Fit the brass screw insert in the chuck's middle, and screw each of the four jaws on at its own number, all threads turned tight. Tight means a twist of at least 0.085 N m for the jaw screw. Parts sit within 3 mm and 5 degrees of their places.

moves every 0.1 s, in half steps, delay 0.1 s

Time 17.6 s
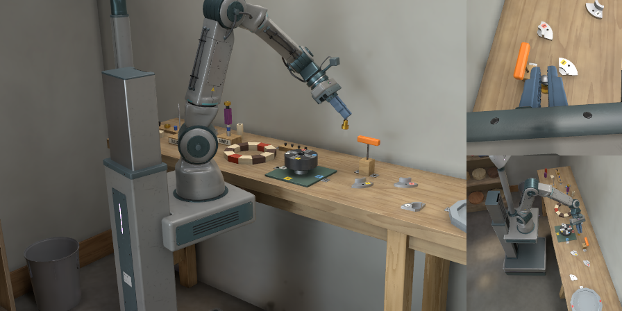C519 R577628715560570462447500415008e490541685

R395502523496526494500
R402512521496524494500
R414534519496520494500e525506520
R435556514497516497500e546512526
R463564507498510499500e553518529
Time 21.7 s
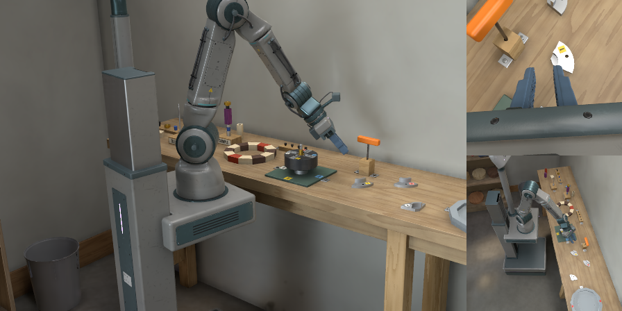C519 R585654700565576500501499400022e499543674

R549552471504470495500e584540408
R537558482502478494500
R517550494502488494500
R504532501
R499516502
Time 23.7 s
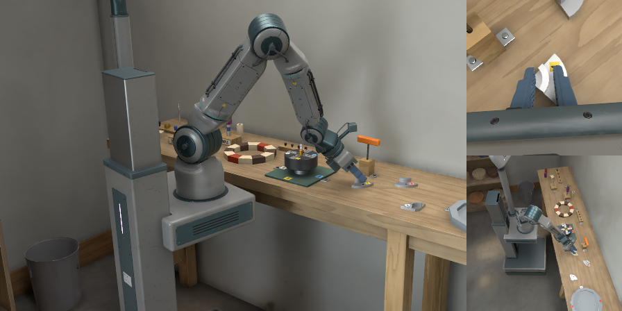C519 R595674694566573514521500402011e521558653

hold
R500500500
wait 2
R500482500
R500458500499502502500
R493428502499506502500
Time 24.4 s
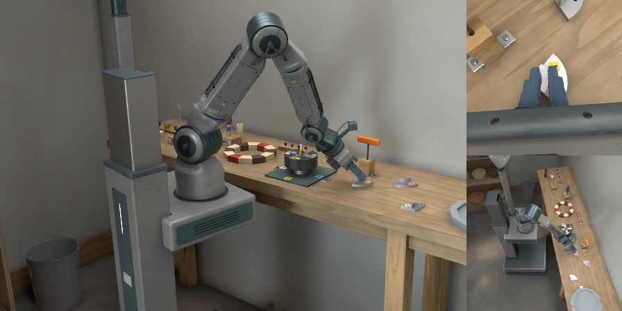C519 R595670694566574514520500402009e518554655

R483414506499510502500
R471428510499514504500
R463452514498520506500
R462466516498522506500
R460466515500522504500
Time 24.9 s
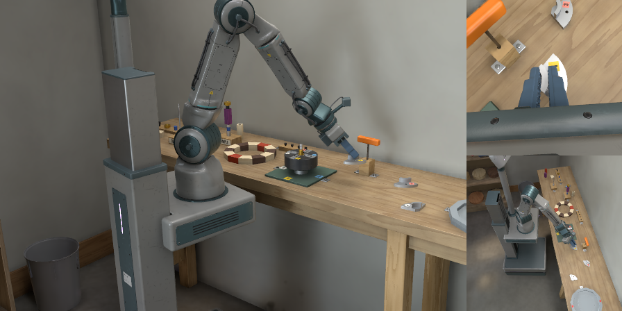C519 R587653698565576504506500400009e496542675

R445468520500530504500
R423474529498544506500
R402478538496554505500
R390476542497560501500
R386478543495562496500
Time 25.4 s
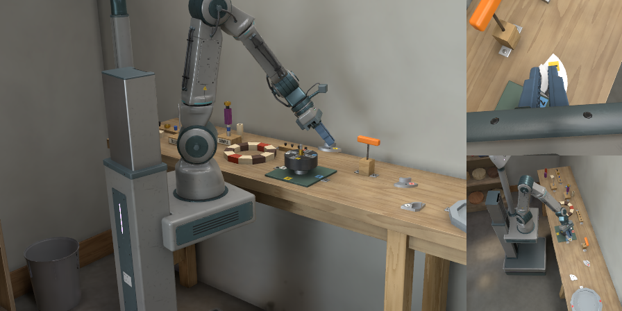C519 R563645708558577476461500408009e481539682

R388486541494562493500
R405504537493552491500
R440528524495534492500
R474544512498518495500
R492540504
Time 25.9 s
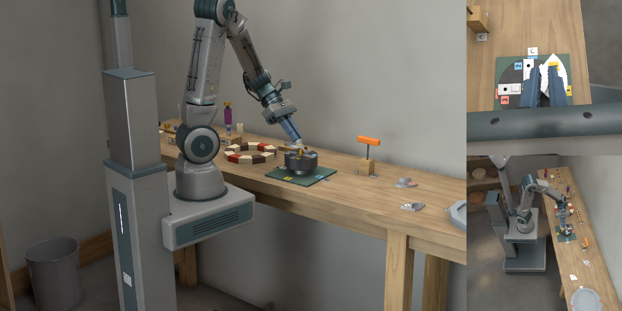C519 R546649715551573455434500425009e490542689

R498526499e535510509
R500514500
R500510500
hold
R500500500
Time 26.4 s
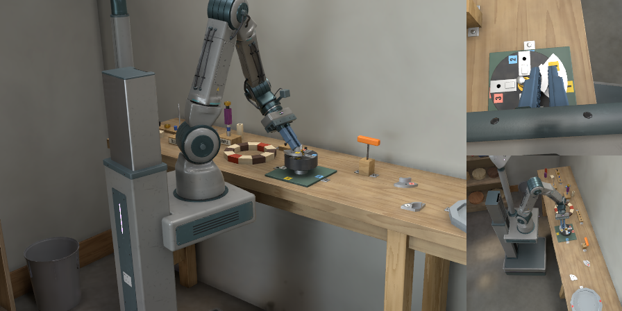C519 R545654715551573455433500426009e495543691

hold
hold
R504502506500504500500
R507506509502506501500
R508510507
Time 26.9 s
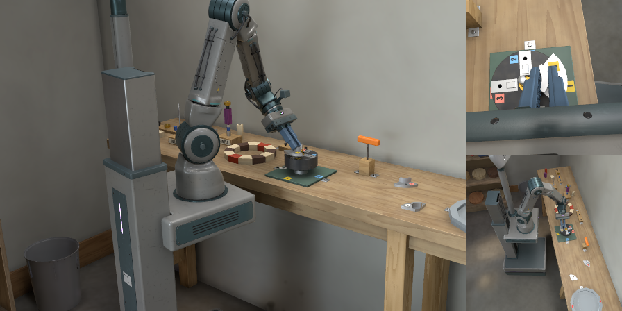C519 R546654716549574454431501427009e497544692

R504508501
R502508501
R500508500
hold
R500502500
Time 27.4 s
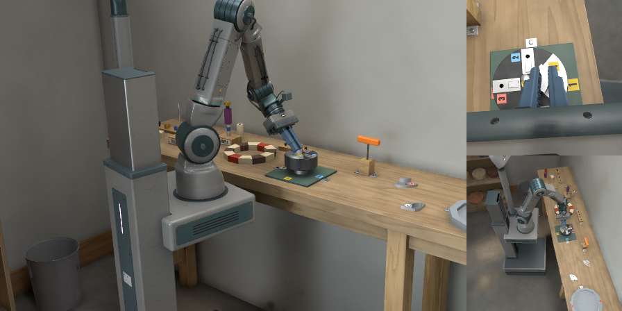C519 R547656717549574454431501428009e500545693

hold
hold
R500500500500500500510
R500500500500500500504
R501500503
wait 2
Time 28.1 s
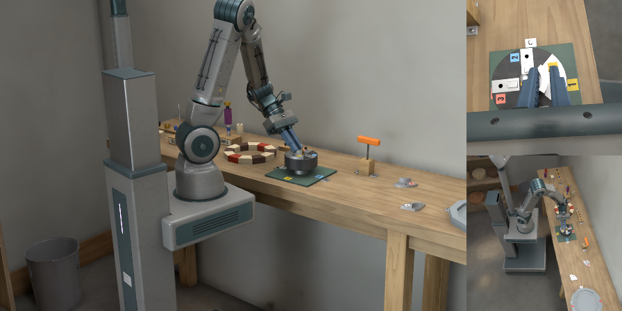C519 R547656716549574454431501428013e500545693

hold
hold
R496482505
R493462508502500501500
R501446498502496505500
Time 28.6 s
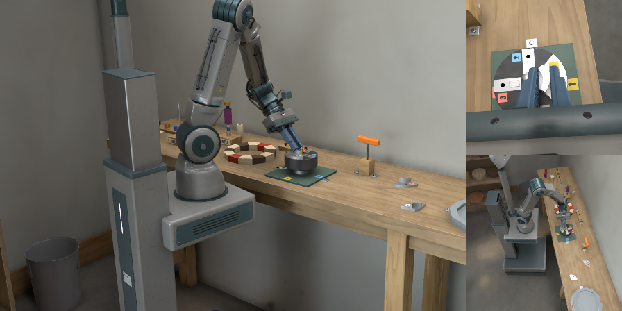C519 R546652717549574454431501428013e496543691

R517444483501492513500
R541468460501488520500
R562498442502484522500
R575514432504482523500
R573514429504480523500
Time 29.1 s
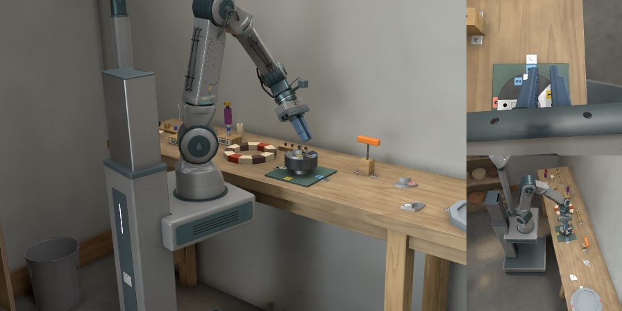C519 R558647706541583462441492420013e487540684

R571514430504480523500
R573516431504480523500
R575516432505478521500
R573514431507478522500
R571514430507478522500
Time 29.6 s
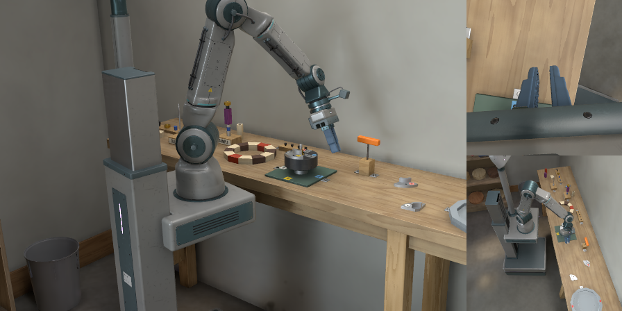C519 R577650687529592472460486410013e497543676

R573514431507476520500
R573514431508476518500e565530441
R572514433508476518500
R572514433508478518500
R574514434508476518500
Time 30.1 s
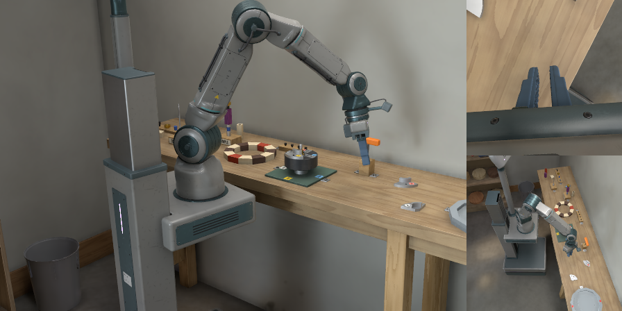C519 R598654666515598485484488402013e514551661

R574514434511476517500e567560423
R573514431511476515500e566572416
R573514431511476515500e563580423
R571518437511478515500e565592430
R558538449508482512500e556588446
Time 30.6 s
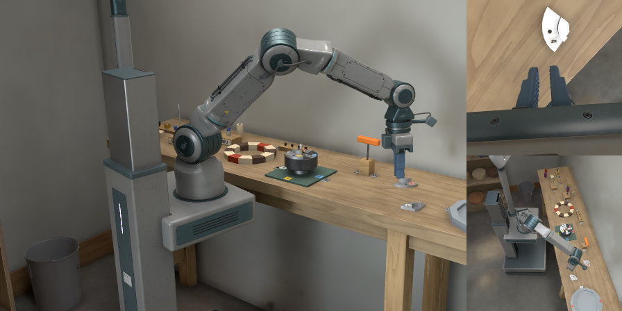C519 R616657649504600497505497400013e532571640

R540554462506488507500e544572467
R520552482503494503500e529546485
R507542494e515524495
R500524500
hold
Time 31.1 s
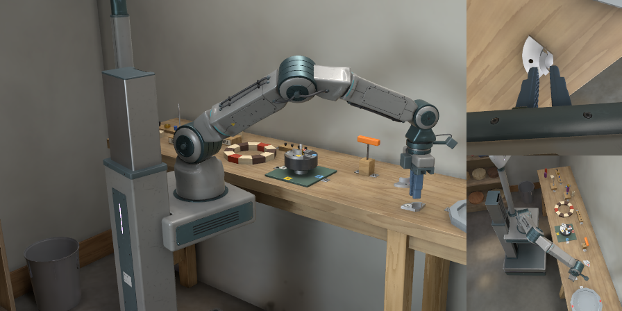C519 R621669644500600500511500401013e539583635

hold
hold
R506510500500498500509
R510520502
R507524503
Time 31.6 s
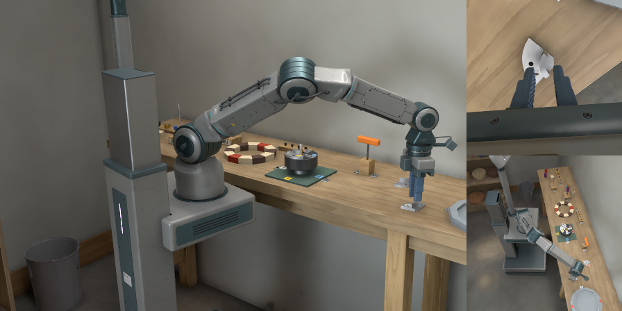C519 R622672644500600500511500401022e540585635

R502518501
R498510499
hold
hold
hold
R500500500500500500478
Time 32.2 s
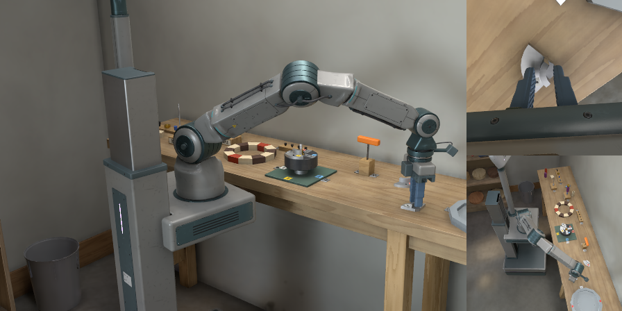C519 R622673644500600500511500401022e541586635

hold
hold
hold
hold
hold
R500480500
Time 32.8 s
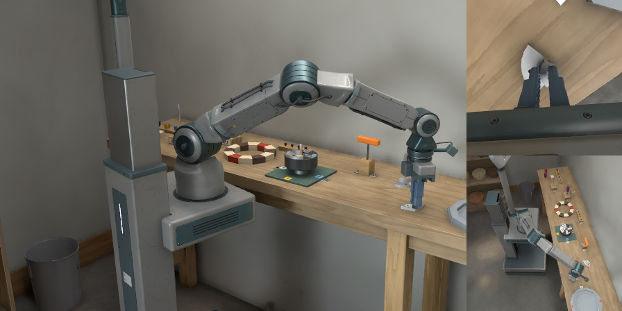C519 R622673644500600500512500401010e541586635

R500456500
R500426500
R501404503
R495394509500498500500
R483396517500496500500
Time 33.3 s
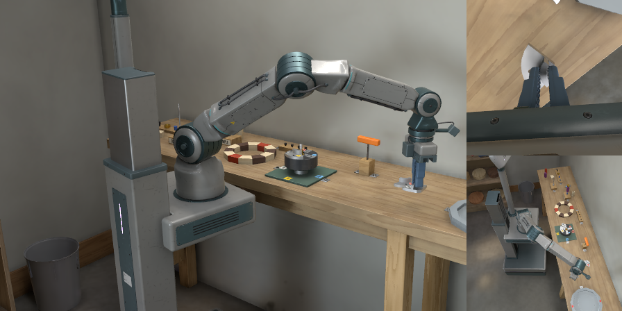C519 R622654645500600500512500401010e536578638

R464410533502492501500e461456500
R449426549502486501500e454452498
R436450562500482500500e449446506
R428472573500482500500
R424488576500482500500
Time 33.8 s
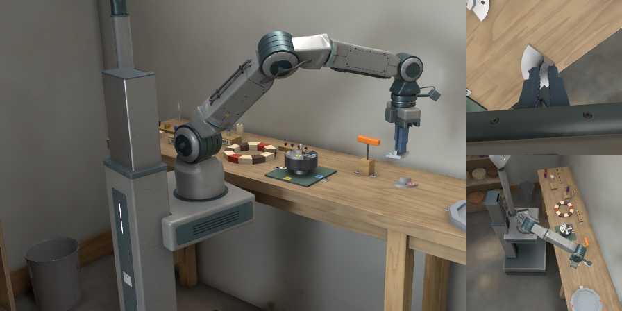C519 R606637661500600500526499403010e524564640

R424494576502480501500
R424496576502480501500
R422496577502480501500e457472507
R422496577500480500500e459476506
R425498574500480500500e466480504
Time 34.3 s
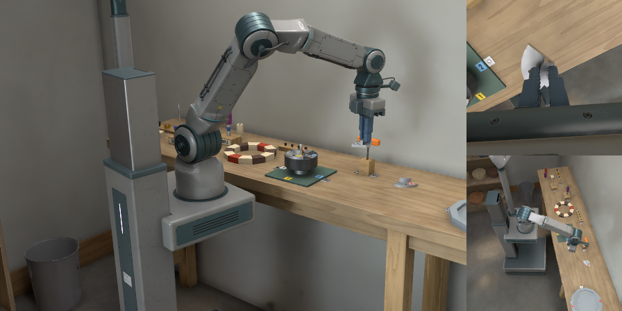C519 R588637680501600500542499409010e511555645

R426498577502480501500e472486500
R424496576502480501500e482494491
R423496576502480501500e484494496
R424498576500480500500e493498495
R424498576500482500500e497498503
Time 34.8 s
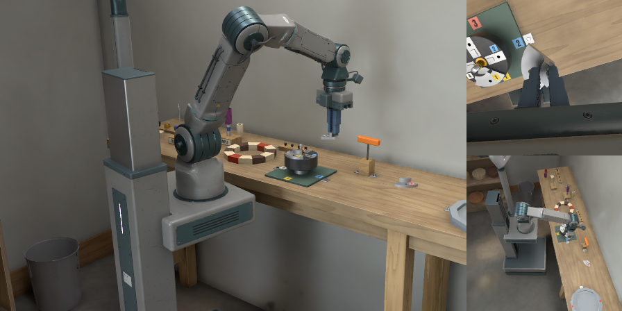C519 R568637701501600500558499419010e506552645

R424498576502480501500e498494512
R424500578502480501500e511502511
R426506577500480500500e518504515
R434526567500484500500
R445546556500486500500
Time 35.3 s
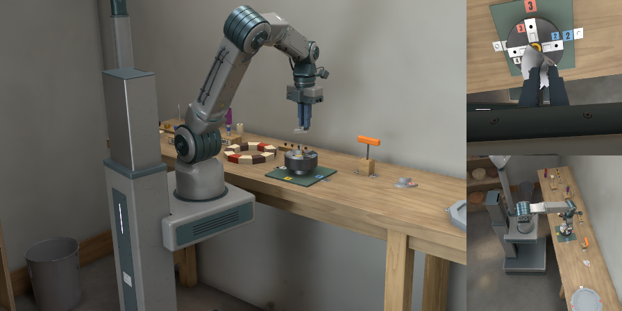C519 R548640722501600500572499430010e508551649

R465558536
R484558515502496501500
R494546504
R497530501
R500518500
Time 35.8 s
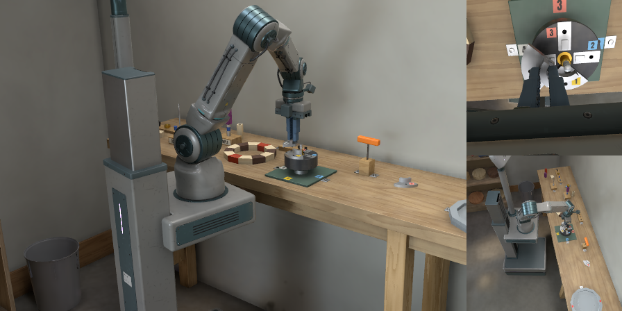C519 R544653727501600500574500433010e514553655

R501510498
hold
R500500500
hold
hold
R506504496497502503500
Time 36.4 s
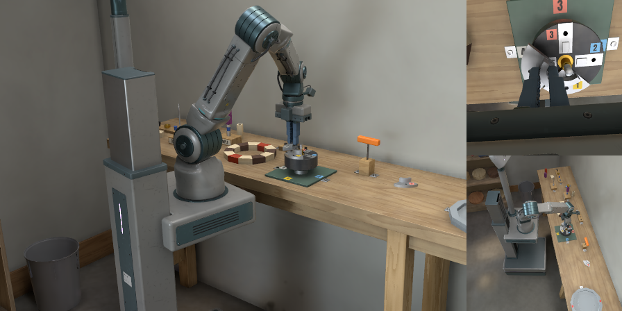C519 R544654727501600500574499433010e515553655

R510510491496502505500
R509514493497502503500
R504512495
R503510499
R503508499
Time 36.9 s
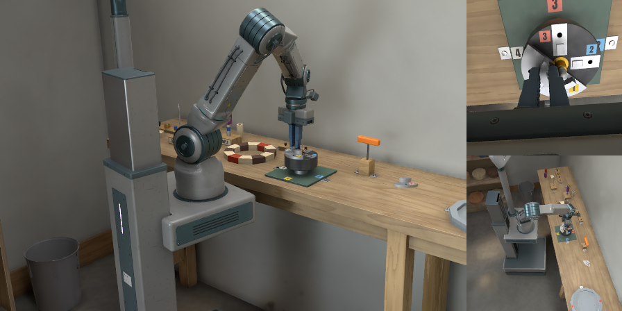C519 R545657725499600498573499432010e518554656

R500506500
hold
hold
R500502500500500500510
R500502500500500500504
hold
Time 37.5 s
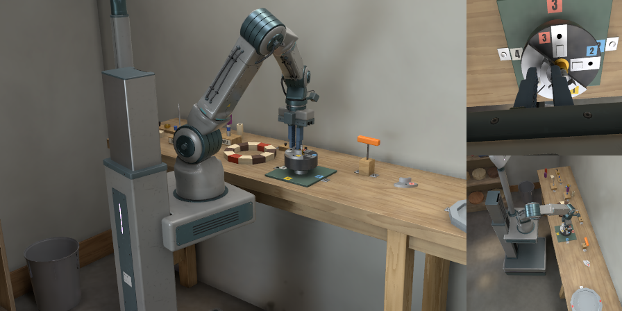C519 R545658726499600498573500432018e518555656

R501502498
hold
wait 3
R500480500
R503456499500502500500
R517430494500506500500
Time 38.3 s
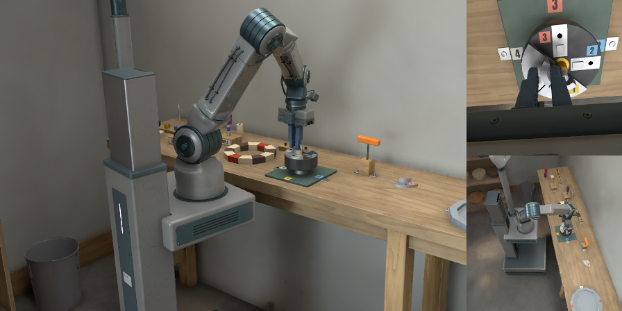C519 R546653725499600498573499432014e516553655

R537422486500512500500
R567444476500522500500
R590476465500530500500
R603496459500534500500
R603502458500534500500
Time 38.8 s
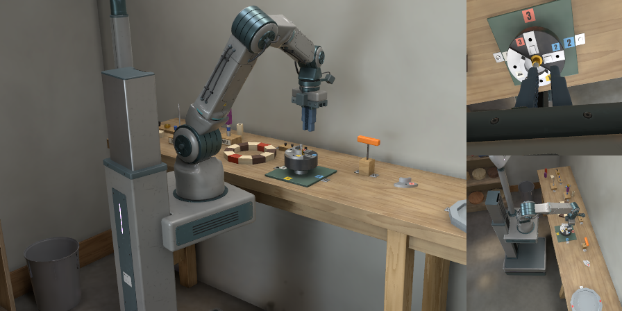C519 R561641719499600499560500420014e515554652

R603502459499534497500
R605504460499534497500
R605502460499534497500
R605502458500534500500
R603502459500534500500
